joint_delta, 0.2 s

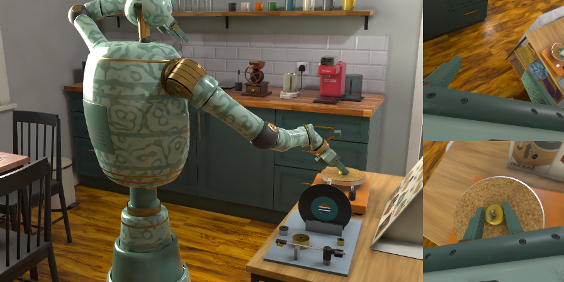R joints 47 27 -44 56 23 -63 -100, 662 -391 103, 62 -38 -69, -52 -86 1, 34. L joints 18 124 15 121 -80 66 7, 411 320 582, 66 -16 -73, -24 -97 0, 110. Torso joints 422. Base. Camera -807 -1450 724, 59 76 -28, 79 -62 -1

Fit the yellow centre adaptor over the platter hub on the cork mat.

R501499499496499505499467 L498501501499500500500500 B500500500
